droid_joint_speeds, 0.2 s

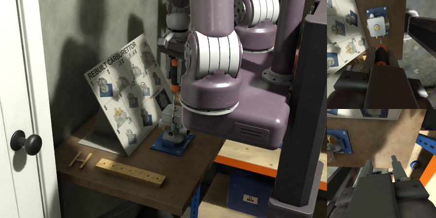R joints 42 12 68 83 0 18 -56, 287 -397 172, -1 1 -100, 22 -97 -1, 50. L joints -58 23 33 91 0 33 -50, 268 -141 267, 0 1 -100, -95 31 0, 32. Torso joints 873. Base. Camera -191 1050 852, 34 -81 -48, -92 -40 3

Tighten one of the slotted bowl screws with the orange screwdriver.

[0.00, 0.00, 0.00, 0.00, 0.00, 0.00, 0.00, 0.47, 0.00, 0.00, 0.00, 0.00, -0.02, 0.00, 2.24, 0.75, 0.000, 0.000, 0.000, 0.00]
